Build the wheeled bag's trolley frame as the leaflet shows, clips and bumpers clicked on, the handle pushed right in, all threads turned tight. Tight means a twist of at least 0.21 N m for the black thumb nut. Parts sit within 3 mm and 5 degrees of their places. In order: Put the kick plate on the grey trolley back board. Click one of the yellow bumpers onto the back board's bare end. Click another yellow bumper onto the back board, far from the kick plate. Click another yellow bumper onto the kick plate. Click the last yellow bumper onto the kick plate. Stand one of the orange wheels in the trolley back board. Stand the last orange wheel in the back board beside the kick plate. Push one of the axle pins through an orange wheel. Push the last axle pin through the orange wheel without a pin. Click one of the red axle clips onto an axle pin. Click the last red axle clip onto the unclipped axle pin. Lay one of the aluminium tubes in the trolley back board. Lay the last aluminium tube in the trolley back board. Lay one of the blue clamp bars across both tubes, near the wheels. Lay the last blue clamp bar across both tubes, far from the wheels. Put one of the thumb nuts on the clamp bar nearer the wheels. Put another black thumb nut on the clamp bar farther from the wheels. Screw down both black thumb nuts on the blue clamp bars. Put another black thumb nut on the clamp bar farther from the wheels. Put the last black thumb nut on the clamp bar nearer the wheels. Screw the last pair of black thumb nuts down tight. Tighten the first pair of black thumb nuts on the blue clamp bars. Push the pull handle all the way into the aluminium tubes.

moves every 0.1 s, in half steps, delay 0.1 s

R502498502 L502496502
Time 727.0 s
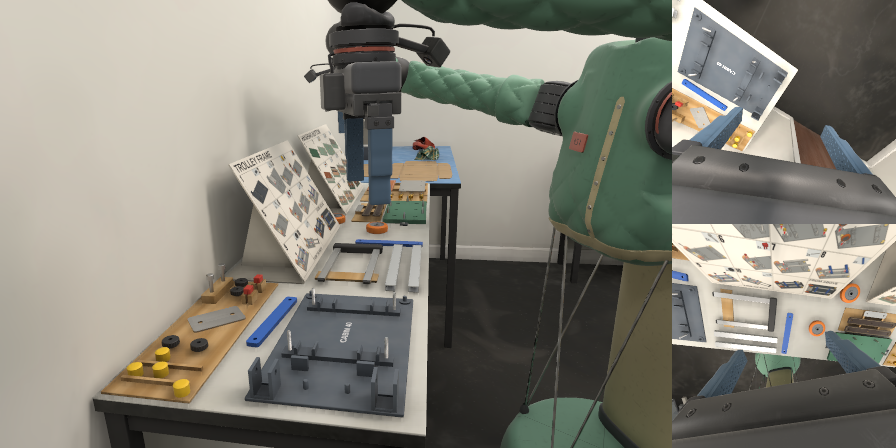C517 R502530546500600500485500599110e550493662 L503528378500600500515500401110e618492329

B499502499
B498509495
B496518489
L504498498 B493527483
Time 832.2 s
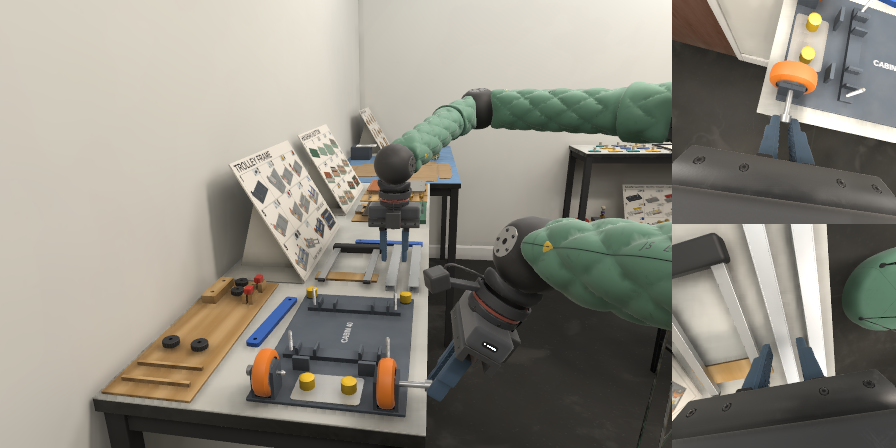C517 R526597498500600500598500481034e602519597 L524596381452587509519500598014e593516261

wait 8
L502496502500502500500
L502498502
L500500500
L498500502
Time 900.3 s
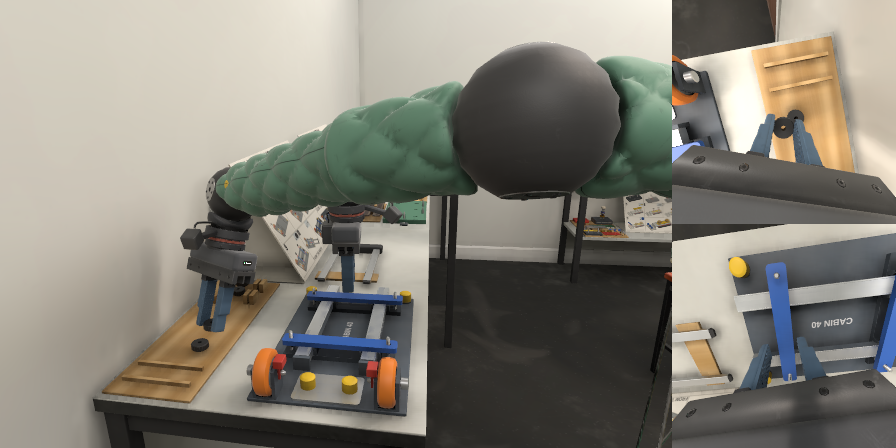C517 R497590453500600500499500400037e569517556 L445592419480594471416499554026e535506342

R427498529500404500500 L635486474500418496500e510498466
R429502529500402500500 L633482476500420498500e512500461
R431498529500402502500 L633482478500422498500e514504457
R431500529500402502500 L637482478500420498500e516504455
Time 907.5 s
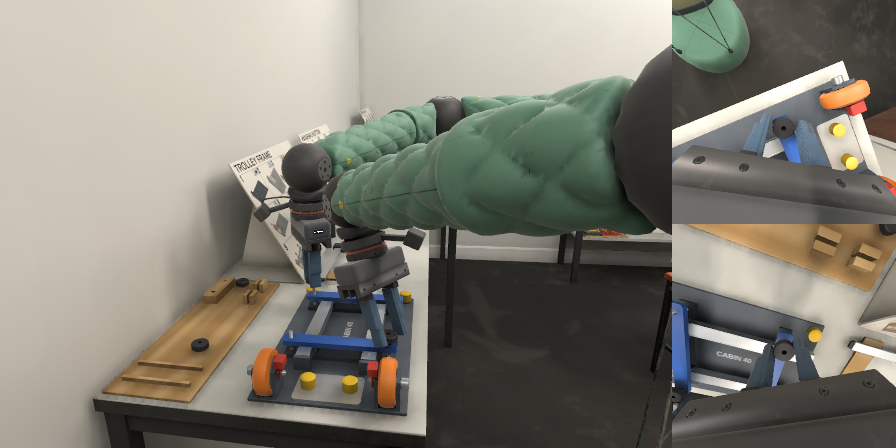C517 R482590455500600499468501595027e566522550 L513593407524594475428500431036e548505309

R504518502 L504494500500500502500
R502512500 L502478502504500504500
L500464502510500510500
L498468504523500523500
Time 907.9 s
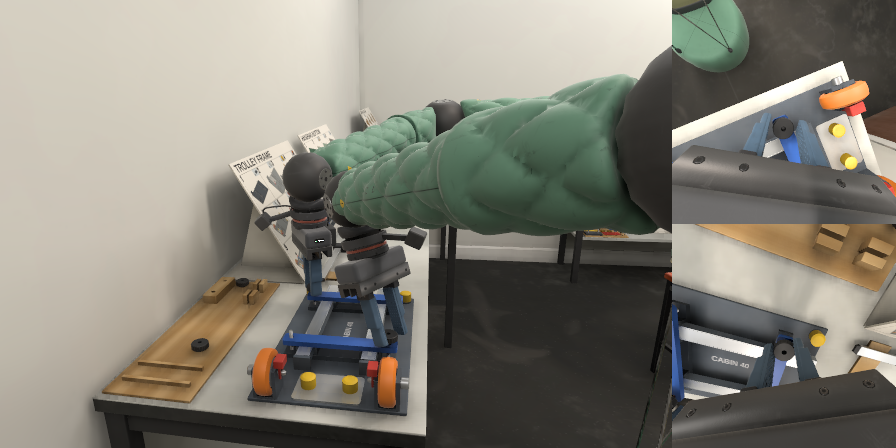C517 R482594455500600500468500595027e566523549 L513592407523594476428500431036e549505308

L498484504533500533500e537508440
L498502504531500531500
L498512506523500521500
R502498502500500500500 L500514506512500509500
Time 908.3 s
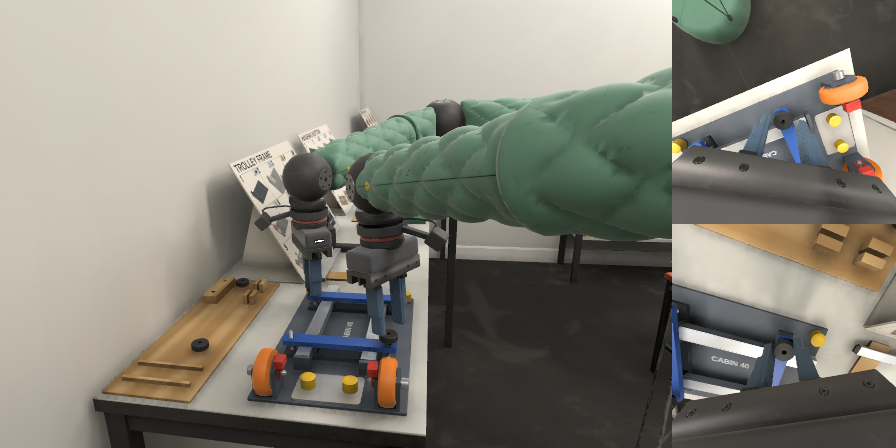C517 R482594455500600500468500595027e566524549 L512588408505600495428500431036e557505297

L500506504
L502500502500500502500
hold
hold
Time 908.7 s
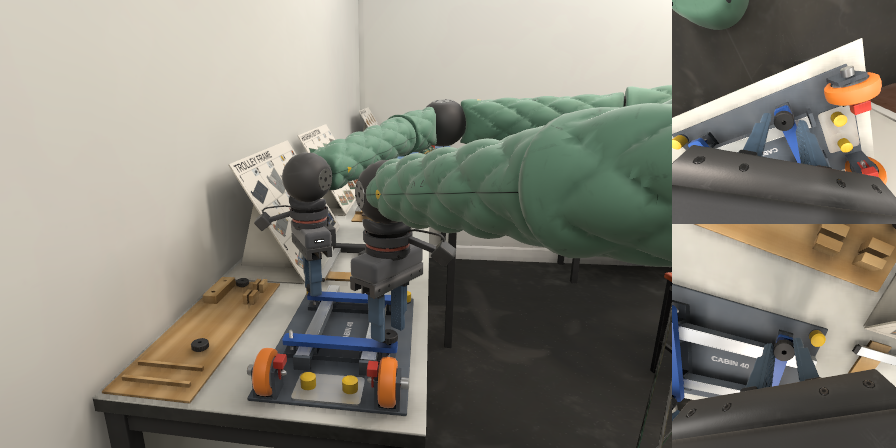C517 R482594455500600500468500595027e566524549 L512591408500600500428500431036e558507294

hold
L504498500500454500500
L504498502500410500500e494504506
L502500502500386500500
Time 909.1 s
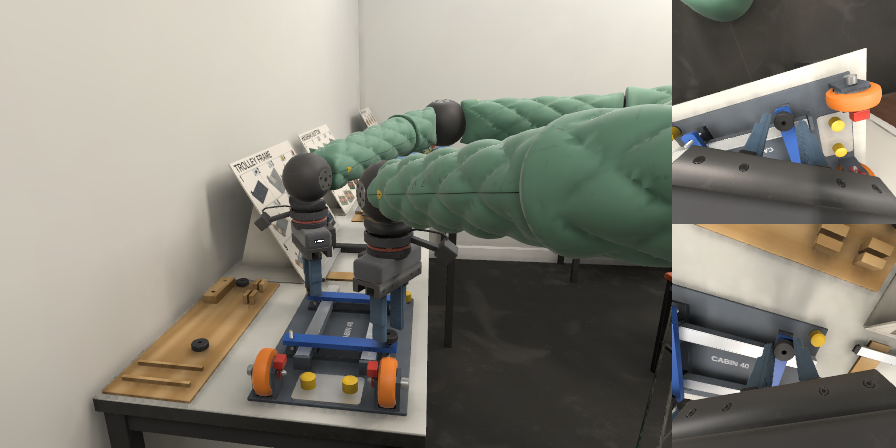C517 R482594455500600500468500595027e566524549 L512591408500600500443500418036e558507294

L502500502500386500500e492506508
L502504502500384500500
L502504502500388500500e492506508
L502504502500386500500
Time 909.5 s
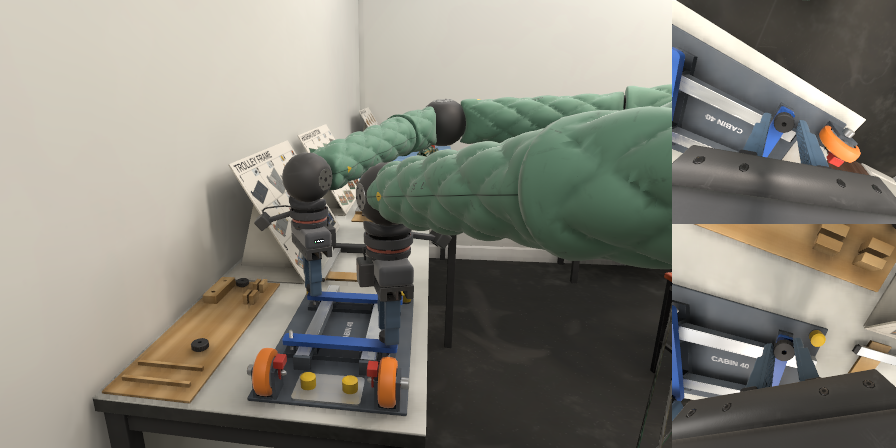C517 R482594455500600500468500595027e566523549 L512592408500600500521500402036e558507294

L502502502500388502500e492504510
L502504500500384500500
L502502500500386500500e492504510
L502502500500388500500
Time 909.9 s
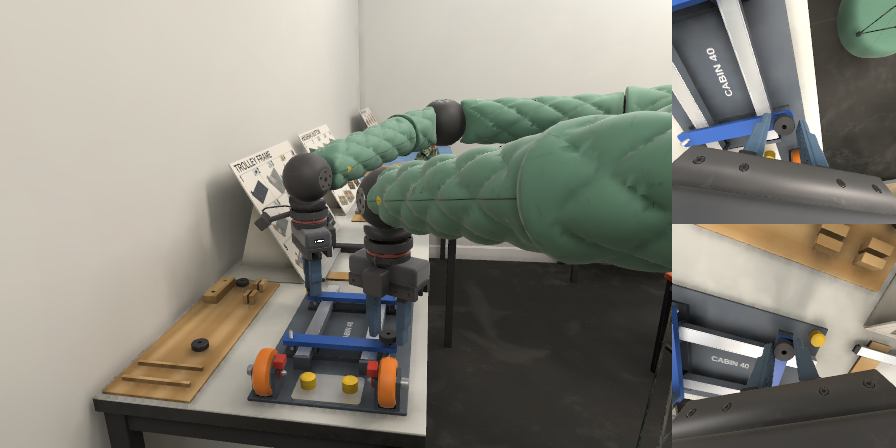C517 R482594455500600500468500595027e566523549 L512593408500600500590500457036e558508294

L502498502500394500464e492504510
L504496502500434500500
L502496502500472500500
hold
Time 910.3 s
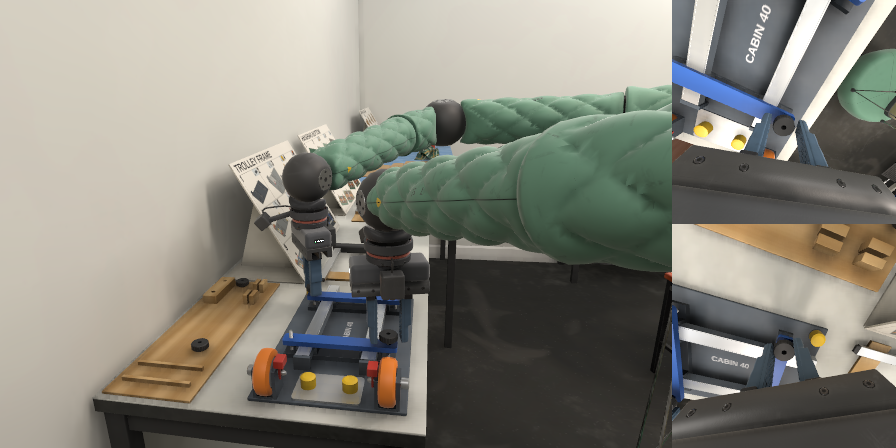C517 R482594455500600500468500595027e566523549 L512593408500600500600500505027e558507294

hold
hold
R502500500500506502500 L502498502500508500500
R502500502500542502500 L502498502500546502500
R502500502500584500500 L502500502500588502500e492506510
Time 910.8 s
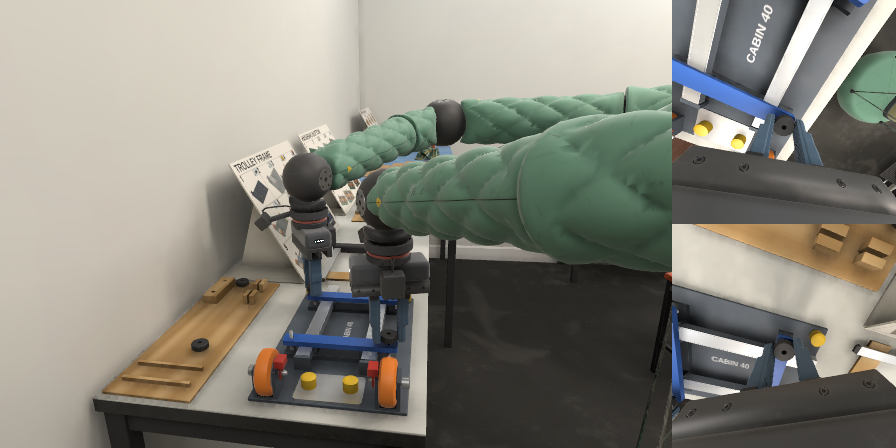C517 R482594455500600500469500595027e566523549 L512593408500600500600499504027e558508294

R502500502500606500500 L502500502500612500500
R502500502500610500500 L502500502500616500500e492504510
R502500502500612500500 L502500502500620500500
R502500502500610500500 L502502502500618500500e492508508
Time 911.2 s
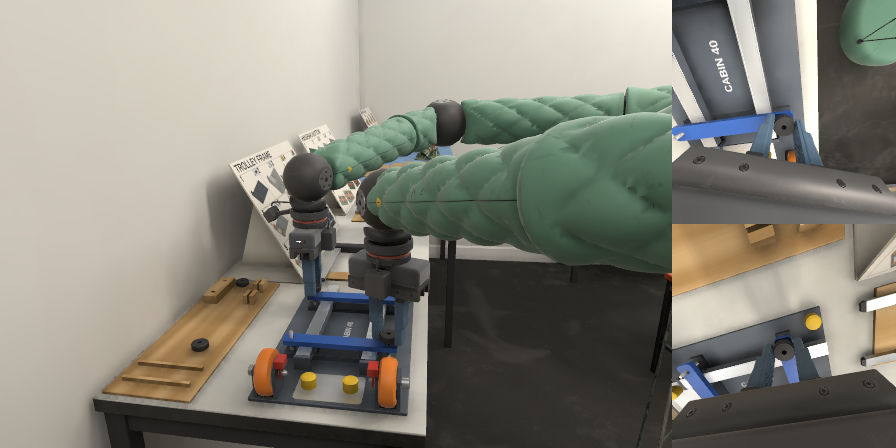C517 R482594455500600500535500594027e566524549 L512594408500600500579500438027e558508294

R502500502500612500500 L502500502500618500500
R504500502500610500500 L502500502500616500500e492506508
R504500502500608500500 L502500502500616500500
R504500502500610500500 L502500502500620500500e494504506
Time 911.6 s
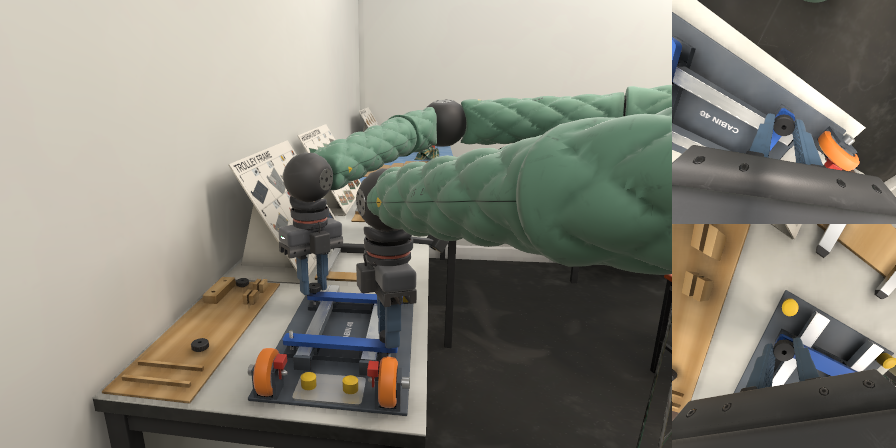C517 R482594455500600500591500542027e566524550 L512594408500600500508500400027e558508294

R504500500500612500500e493504486 L502500502500620500500e494504506
R504500500500612500500 L502502502500618500500
R502500500500610500500 L502500502500616500500e494508506
R502500500500612500500 L502500502500620500500
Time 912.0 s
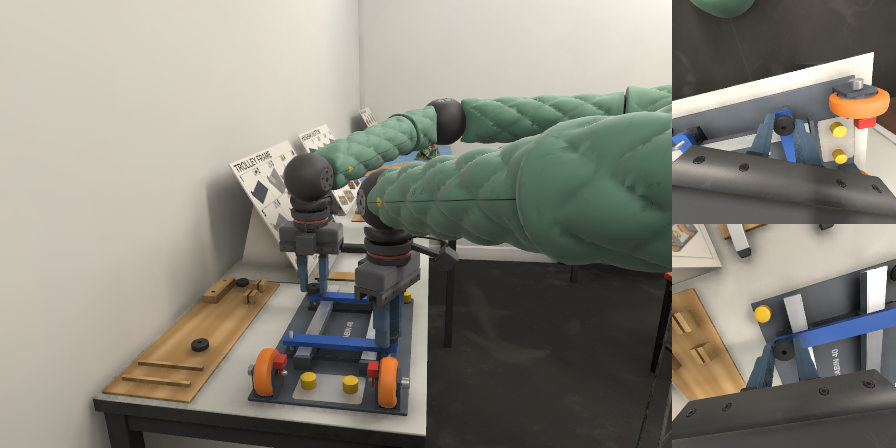C517 R482594455500600500594500467027e566523550 L512594408500600500431500427027e558508294

R502500500500610500500 L502500502500618500500e494506506
R502500500500610500500 L502500502500616500500
R502500500500610500500 L502502502500618500500e492508508
R502500500500610500500 L502502502500618500500
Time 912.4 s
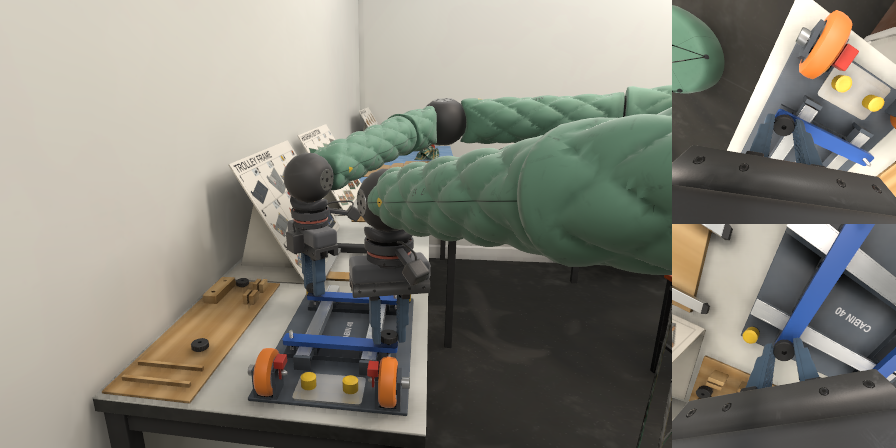C517 R482594455500600500543500410027e566523549 L512594408500600500400500502027e558508294

R502500500500612500500 L502500502500620500500e494506506
R502500500500610500500 L502500502500618500500
R502500500500608500500e495506488 L502500502500616500500e492508510
R502500500500608500500 L502500502500616500500
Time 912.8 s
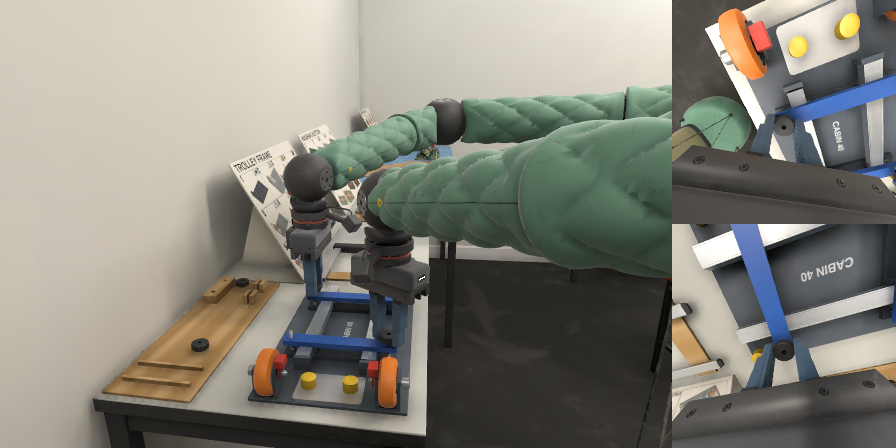C517 R482594455500600500466500406027e566523549 L512594408500600500436500577027e558509294

R502500500500610500500 L502500502500616500500e492504510
R502500500500610500500 L502500502500618500500
R502500502500610500500 L502500502500618500500e492504510
R502500502500610500500 L502500502500618500500
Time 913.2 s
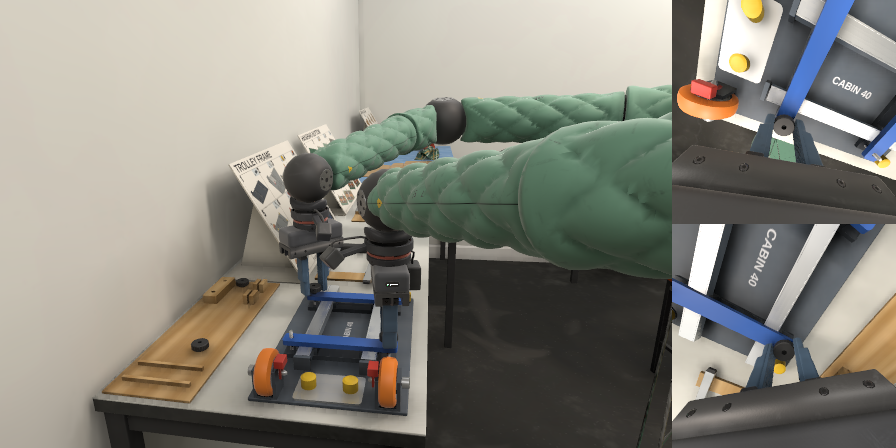C517 R482594455500600500410500457027e566522549 L512594408500600500513500599027e558509294

R502500502500612500500 L502500502500618500500e492504510
R502500502500604500500 L502500502500610500500
R502500502500564500500 L502500502500570500500
R502500502500526500500 L502500500500530500500
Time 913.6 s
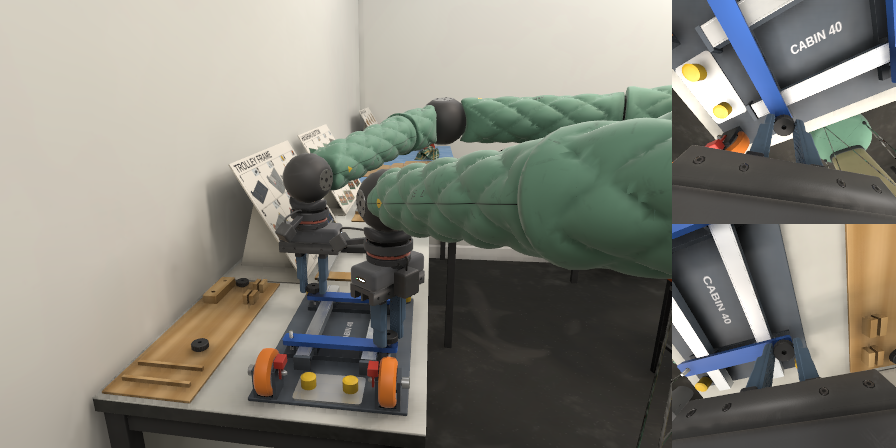C517 R482594455500600500407500538027e566523549 L512594408500600500585500553027e558509294

hold
hold
R502500502500500500510 L502500502500500500510
R502500502500500500508 L502500502500500500508
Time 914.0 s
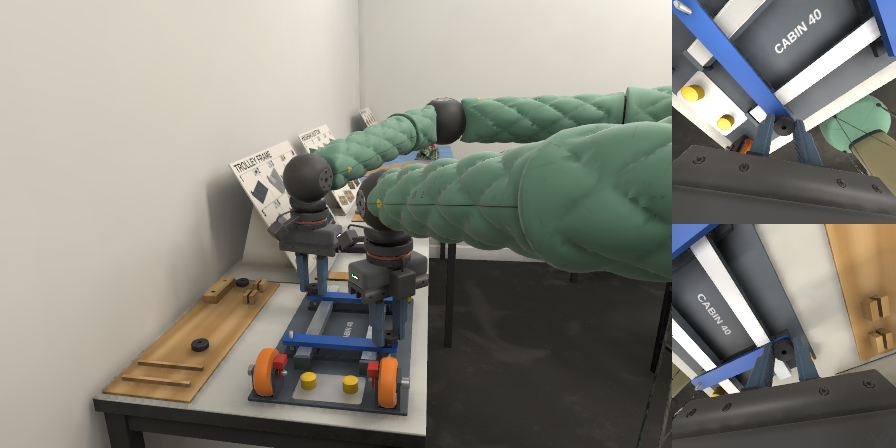C517 R482594455500600500409500542027e566523549 L512594408500600500588500548027e558509294

hold
hold
R504494502500492502500 L504496502500492500500
R506496502500454502500e495502488 L504496500500452500500e492504510
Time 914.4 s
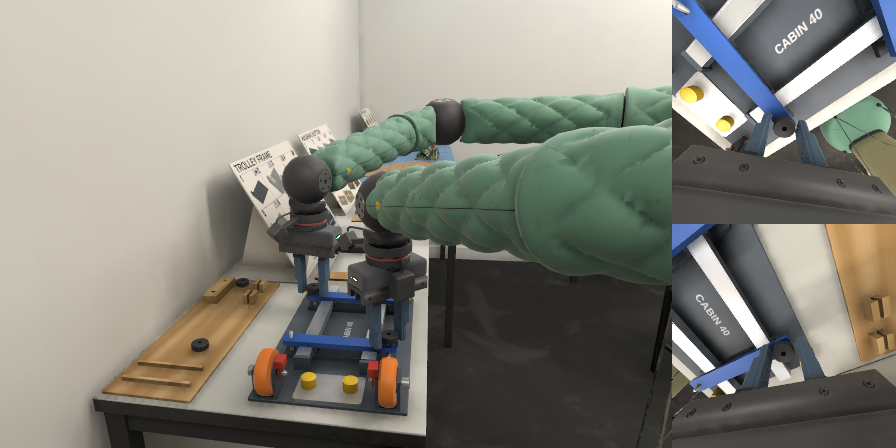C517 R482594455500600500409500542035e566523549 L512594408500600500588499548035e558510294

R504496504500412500500 L504496500498410500500
R502496504500388500500 L502496502498388500500e492502508
R502498504500382500500 L502498502500382500500
R502498502500382500500 L500496502500384502500e494504506
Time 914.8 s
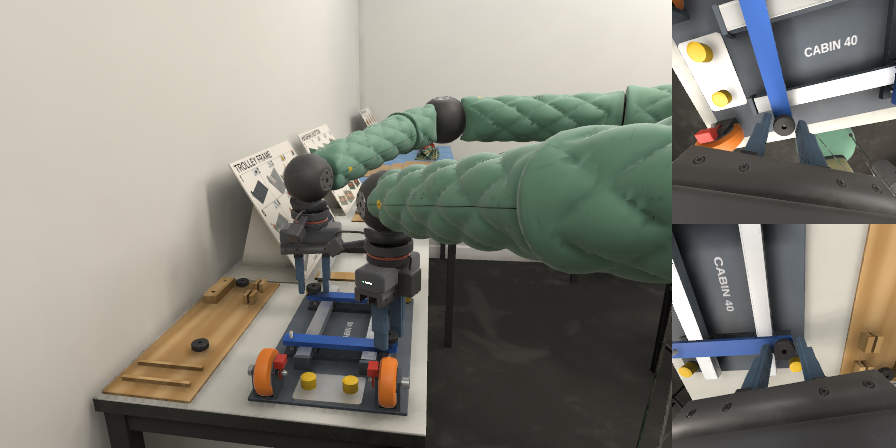C517 R482594455500600500400500491035e566522550 L512594408500600500552500585035e558509294

R502496502500382500500 L502496500500382500500e494498508
R504494500500382500500 L504494502500384500500
R504496502500384500500 L504496502498384500500
R502496500500384502500 L502496502498382500500e492504508
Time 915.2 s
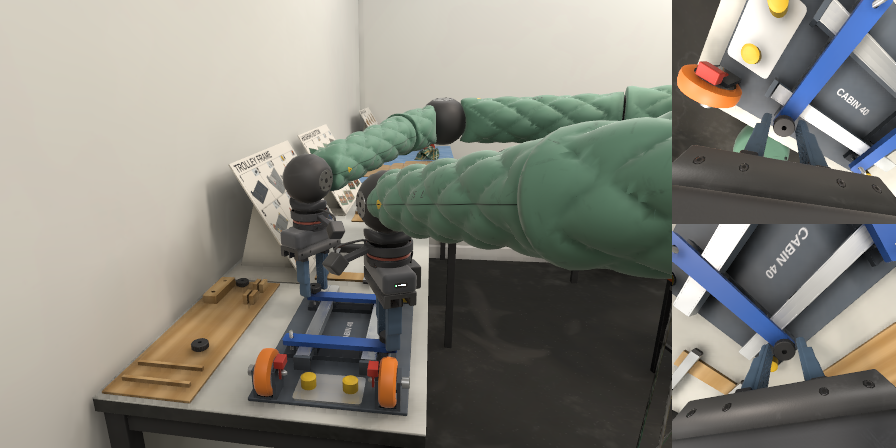C517 R482594455501600500449500414035e566523549 L512594408500600500462500593035e558509294

R502496502498384502500 L502496502500382500500
R502496502500384500500 L502496502500384500500e492500510
R502496502500384500500 L502498500500384500500
R502498500500384500500 L502496502500384500500
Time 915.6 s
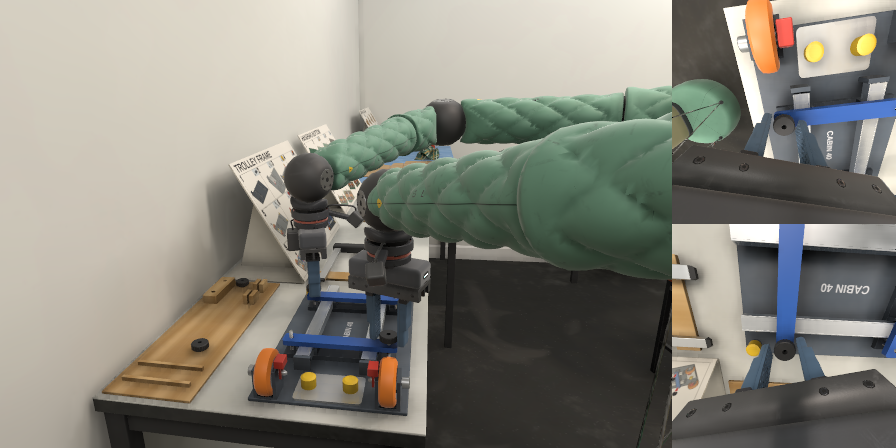C517 R482594455500600500519500402035e566523550 L512594408500600500409500542035e558509294

R502498502500382500500 L502498500500382500500e492504510
R502496500500382500500 L502496502500382500500
R502496502500382500500 L502496502500382500500
R504496502500380500500e493506488 L504498502500382500500e492508508
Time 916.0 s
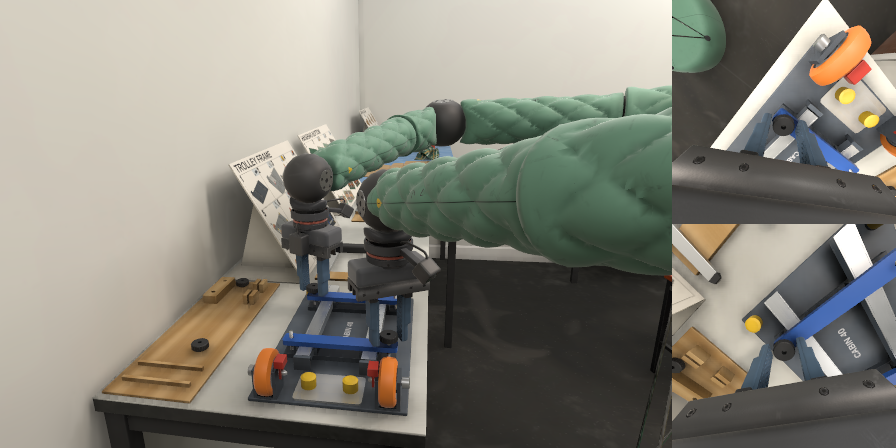C517 R482594455500600500585500448035e566523549 L512594408500600500407500462035e558508294

R504498502500382500500 L502498500500384500500
R502496500498384500500 L502496502500384500500e492500510
R502498502500384500500 L504498500500382500500
R502496502500382500500 L502496502500382500500e492500510
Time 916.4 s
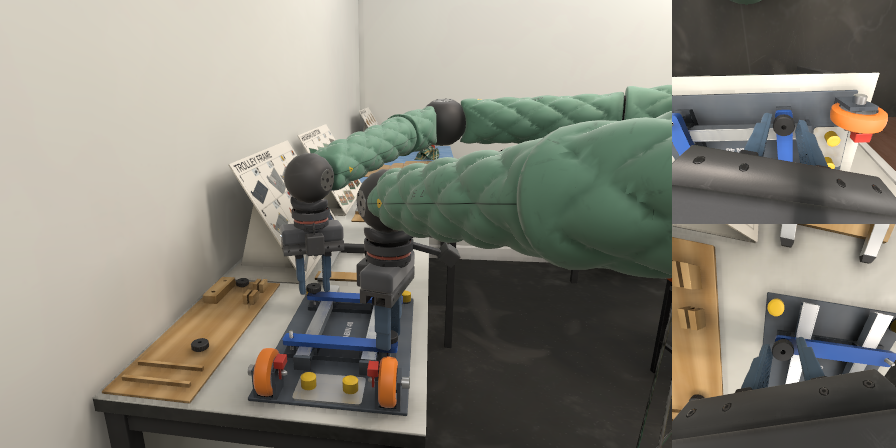C517 R482594455500600500596500529035e566523550 L512594408500600500466500406035e558508294

R502496502500380500500 L502496500500382500500
R502496500500382500500 L502496502500382500500e492500510
R502498502500384500500 L502498502500382500500
R502498502500382500500 L502496502500382500500
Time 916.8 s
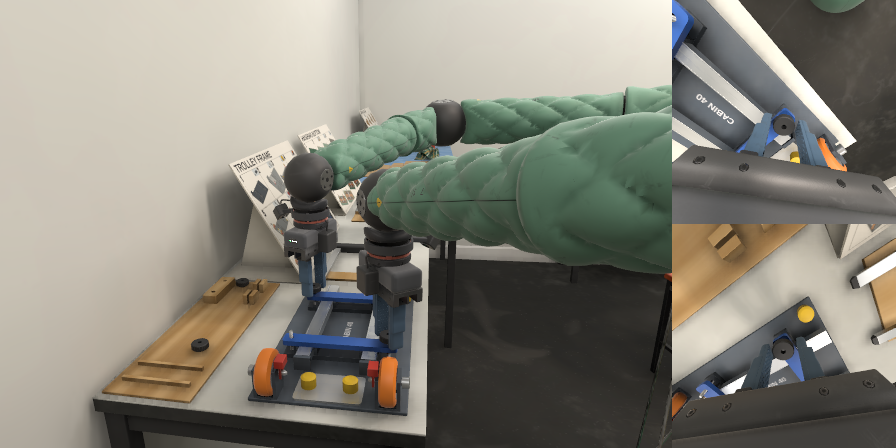C517 R482594455500600500543500590035e566524550 L512594408500600500547500412035e558508294

R502498502500382500500 L502496502500382500500e494504506
R502496500500382500500 L502498502500382500500
R502496502500392500465e493504486 L502496502500392500465e492500510
R502496502500432500500 L502496500500430500500
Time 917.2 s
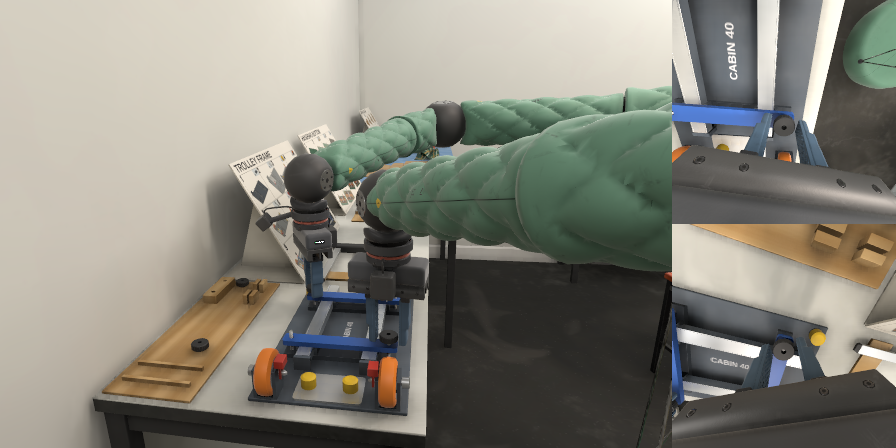C517 R482594455500600500460500592035e566524550 L512594408500600500597500477035e558507294

R504496502500474500500
R504496500500494500500
hold
hold
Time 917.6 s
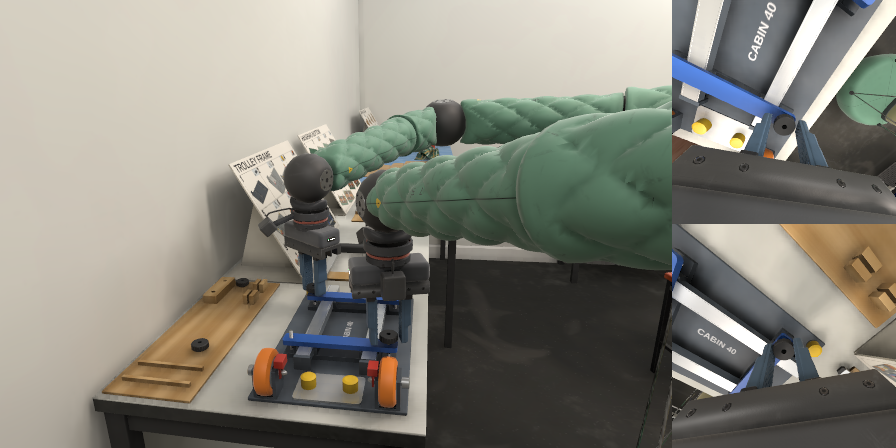C517 R482594455500600500434500575027e566523550 L512594408500600500600500508031e558507294

R502496500500508500500 L502496502500508500500
R502496500500546500500 L502496502500546500500
R502496500500590500500 L502496502500588502500e492510508
R502496500500614500500 L502496502500612500500
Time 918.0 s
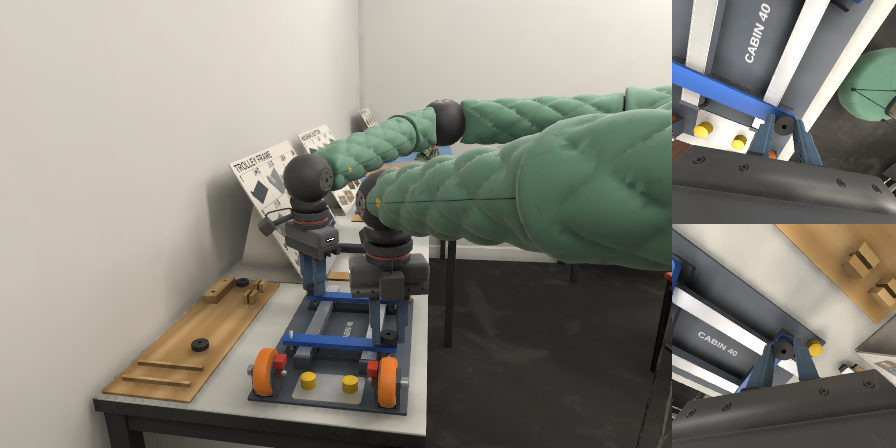C517 R482594455500600500451500587027e566523550 L512594408500600500599500487026e558508294

R502496502500618500500 L504496502500618500500e492504510
R504496502500616500500 L504496502500616500500
R504496502500616500500 L504496502500616500500e492504510
R502496502500618500500 L504496502500618500500
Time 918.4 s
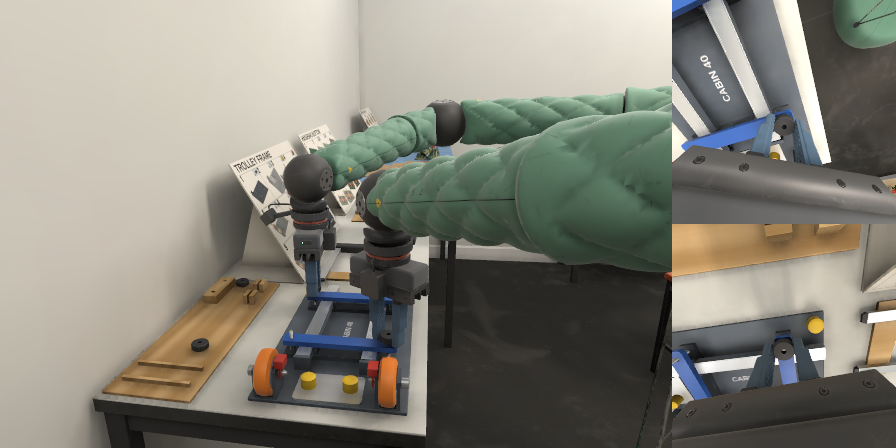C517 R482594455500600500521500598027e566524550 L512594408500600500566500425026e558508294

R502496502500616500500 L504496502500616500500e492506508
R502496502500616500500 L504496500500618500500
R502496502500616500500 L502496500500618500500e494504506
R502496502500616500500 L502496500500616500500
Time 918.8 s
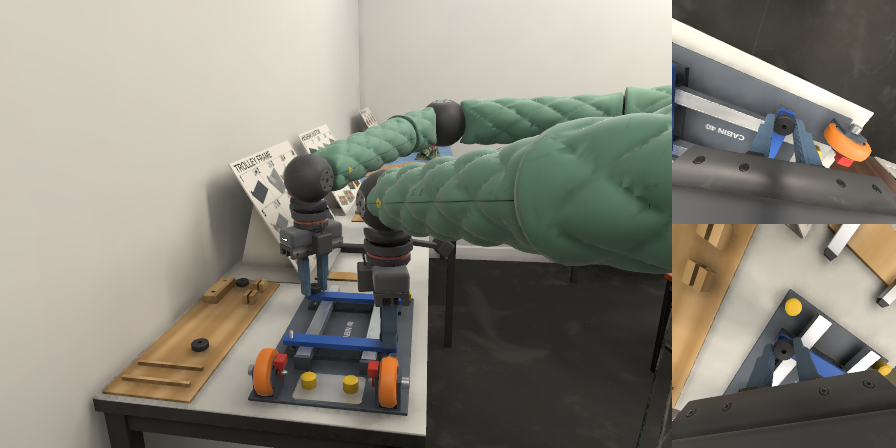C517 R482594455500600500587500550027e566524550 L512594408500600500488500401026e558508294

R502496502500618500500 L502496500500618500500
R502496502500616500500e493504484 L502496500500614500500e492506510
R502496502500618500500 L502496500500616500500
R502496502500618500500 L502496500500618500500e492504510
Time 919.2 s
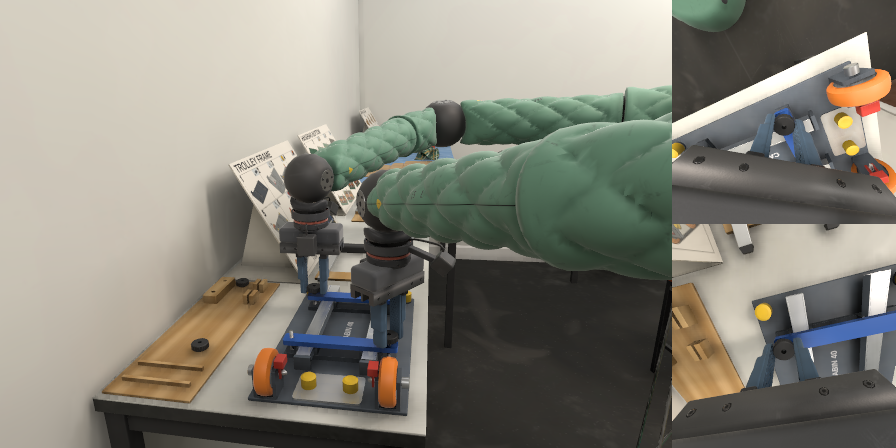C517 R482594455500600500595500470027e566523550 L512594408500600500419500442026e558509294

R502496502500616500500 L502496500500618500500
R502496502500616500500 L502496500500616500500e492506510
R502496502500618500500 L502496500500618500500
R504496502500618500500 L502496502500618500500e492502510
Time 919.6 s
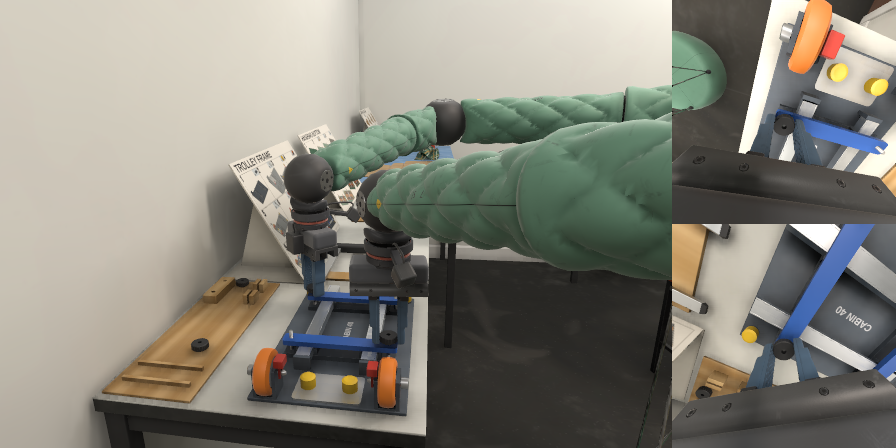C517 R482594455500600500542500409027e566523550 L512594408500600500402500521026e558509294

R504496502500618500500 L502496502500618500500
R504496502500618500500e493504486 L502496502500618502500
R502496500500616500500 L502496502500616502500e494506506
R502496500500618500500 L502496502500618500500
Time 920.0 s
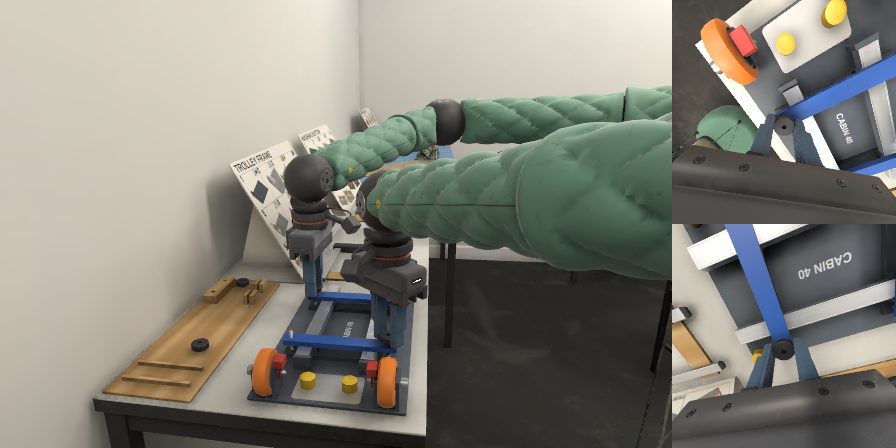C517 R482594455500600500462500408027e566523550 L512594408500600500449500586026e558509294

R502496500500618500500 L502496502500618500500e492504508
R504496500500616500500 L502496502500618500500
R504496500500618500500 L502496502500620500500e492508508
R504496500500616500500 L502496502500616500500e492502510
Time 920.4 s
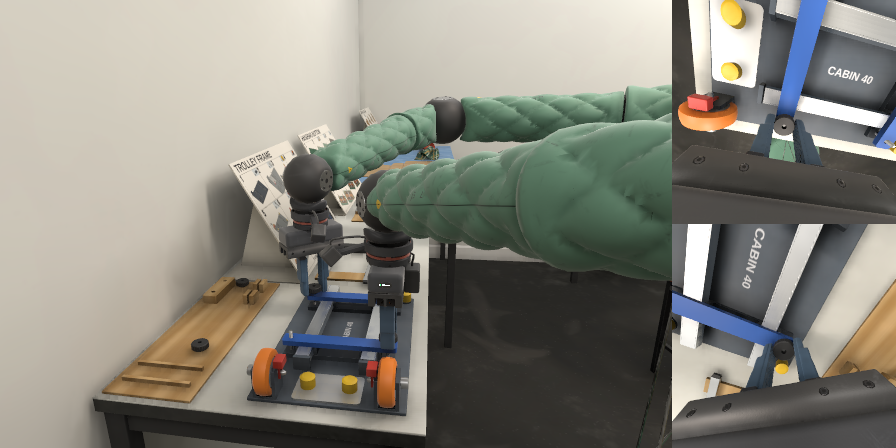C517 R482594455500600500406500467027e566522549 L512594408500600500531500595026e558509294

R504496500500608500500 L502496504500608500500
R502496500500570500500 L502496504502570500500
R502496500500528500500 L502496504502528500500
hold
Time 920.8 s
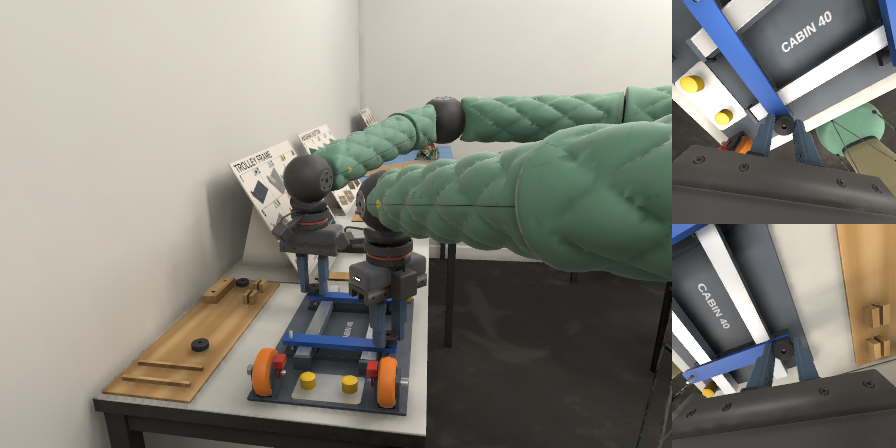C517 R482594455500600500407500536027e566522549 L512594408500600500585500553026e558509294

hold
R504496500500500500510 L504496502500500500510
R504496500500500500508 L504496502500500500509
hold
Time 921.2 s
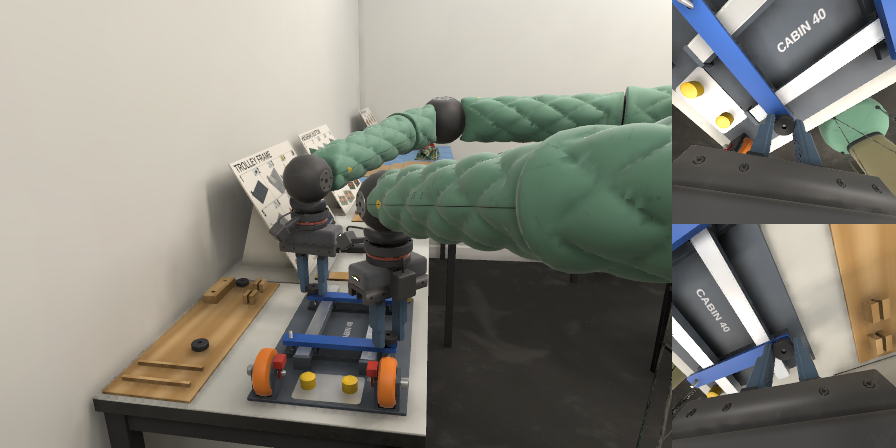C517 R482594455500600500408500539034e566522549 L512594408500600500586500550028e558509294

L502496502
R502496502500492500500 L502498502500492500500
R502498502500452500500 L502498502500454500500e492500510
R502498502500410500500 L502496502500412500500
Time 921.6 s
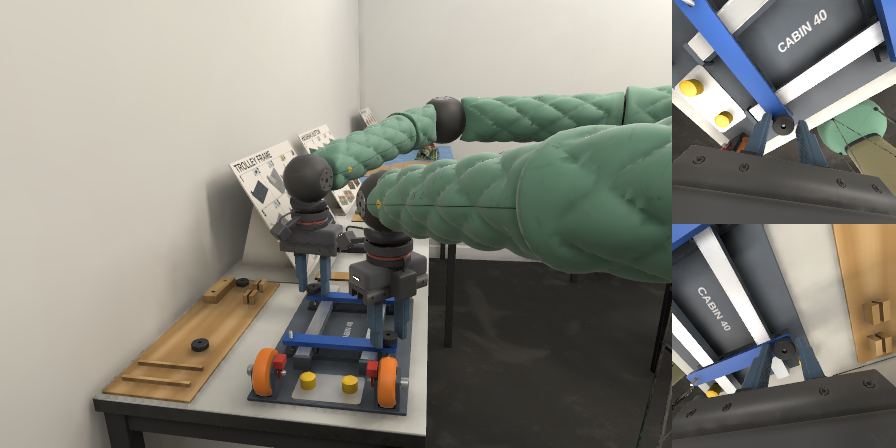C517 R482594455500600500406500534035e566522549 L512594408500600500584500555035e558510294

R502496502498388500500 L502496502500388502500
R502496502498386500500 L502498500500384500500e494504506
R502496502500382502500 L502496500500380500500
R502496500500384502500 L502496502500384500500
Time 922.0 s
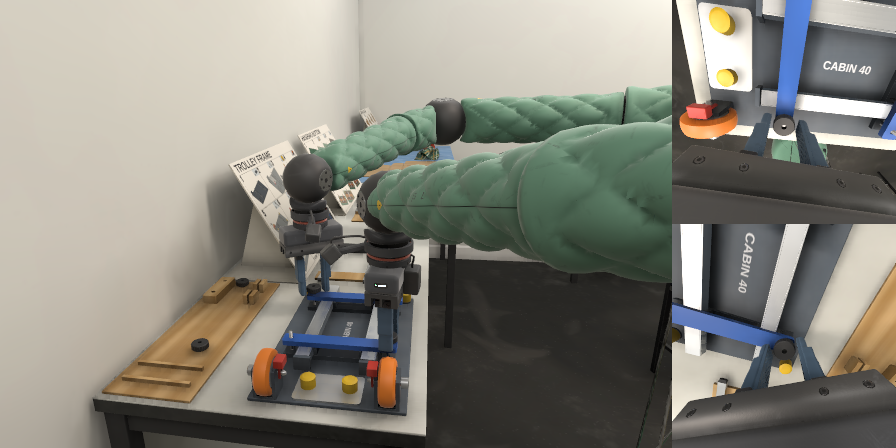C517 R482594455501600500410500457035e566523550 L512594408500600501520499598035e558509294

R502498500500384500500 L504498502498384500500e492506508
R502498502500384500500 L502496502498384500500
R502496502500382500500 L502496502500384500500e492500510
R504496502498384500500 L502498500500386500500
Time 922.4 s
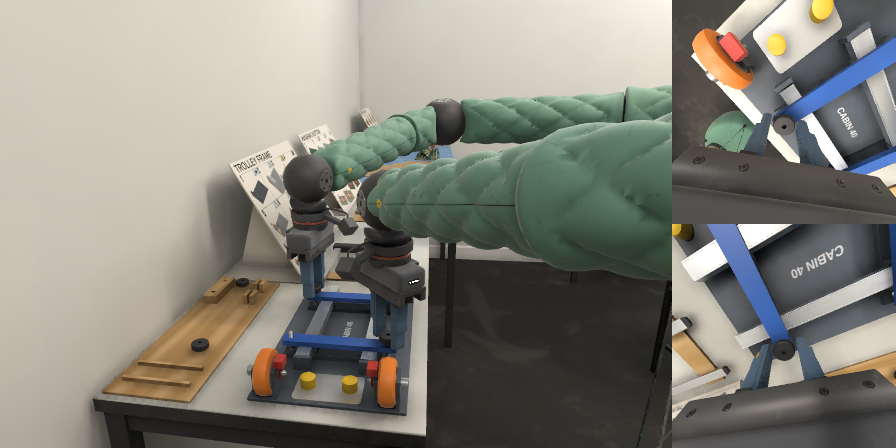C517 R482594455500600500472500404035e566523549 L512594408500600500441500581035e558509294

R504496500498384500500 L502496500500384500500e492504510
R502498502500384500500 L502498502500384500500
R502496502500382500500 L502496502500382500500e492502510
R502496502500384500500 L502496500500384500500
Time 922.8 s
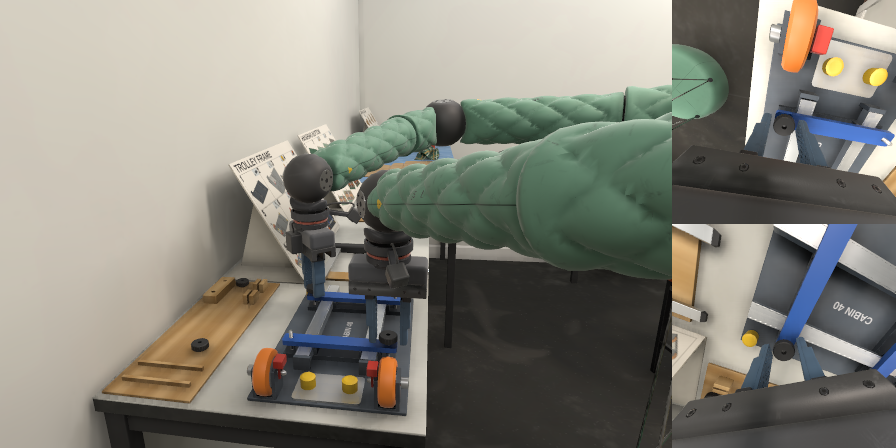C517 R482594455500600500552500414035e566523550 L512594408500600500401500511035e558509294

R502496502500384500500 L502496502500382500500e492502510
R502496500500384500500 L504498502500384500500
R502498500498382500500e495506488 L504496502500382500500e492504510
R504498502498382500500 L502496500500382500500
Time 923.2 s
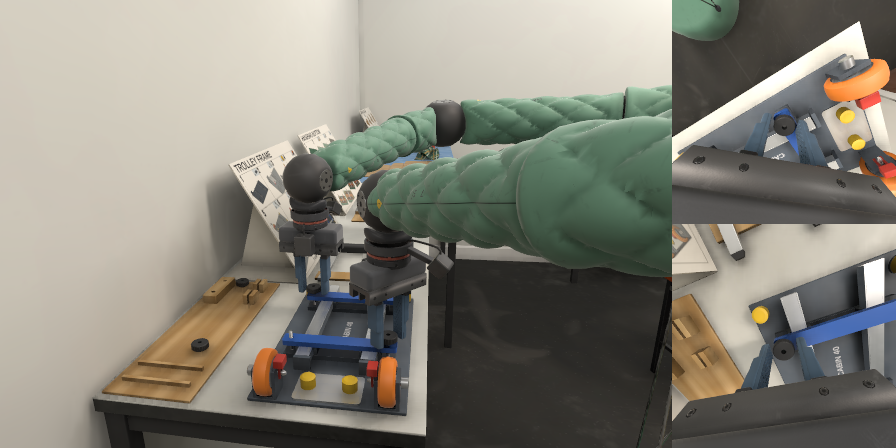C517 R482594455500600500600500492035e566523549 L512594408500600500433500426035e558508294

R502496502500384500500 L502496502500384500500e492500510
R502496502500382500500 L502498502500384500500
R502496500500382500500 L502496502500384500500
R502498502500384500500 L502498500500382500500e492504510
